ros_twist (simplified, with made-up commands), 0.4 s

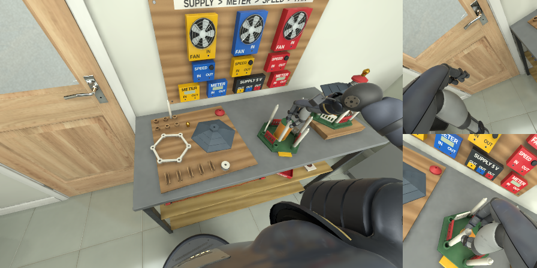R 359 -527 176, 4 13 -99, 96 -28 0, 2, tips 15 35 125, 16 59 126, 6 44 67, -10 41 59, -22 40 54. L 421 340 312, 0 0 -100, -100 0 0, 96, tips 15 12 123, 21 -106 124, 4 -106 125, -13 -107 122, -28 -104 102. Base. Camera 121 -32 596, 59 -27 -76, -41 -91 0

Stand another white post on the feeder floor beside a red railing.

right_twist: {linear: {x: 0.002, y: 0.004, z: -0.033}, angular: {x: 0.00, y: 0.00, z: 0.00}}
right_gripper: {position: 0.000}
right_thumb: {thumb_x: 0.000, thumb_y: 0.000, thumb_z: 0.000}
right_index: {index_x: 0.000, index_y: 0.000, index_z: 0.000}
right_middle: {middle_x: 0.000, middle_y: 0.000, middle_z: 0.000}
right_ring: {ring_x: 0.000, ring_y: 0.000, ring_z: 0.000}
right_little: {little_x: 0.000, little_y: 0.000, little_z: 0.000}
left_twist: {linear: {x: 0.000, y: 0.000, z: 0.000}, angular: {x: 0.00, y: 0.00, z: 0.00}}
left_gripper: {position: 0.096}
left_thumb: {thumb_x: 0.000, thumb_y: 0.000, thumb_z: 0.000}
left_index: {index_x: 0.000, index_y: 0.000, index_z: 0.000}
left_middle: {middle_x: 0.000, middle_y: 0.000, middle_z: 0.000}
left_ring: {ring_x: 0.000, ring_y: 0.000, ring_z: 0.000}
left_little: {little_x: 0.000, little_y: 0.000, little_z: 0.000}
cmd_vel: {linear: {x: 0.000, y: 0.000}, angular: {z: 0.000}}
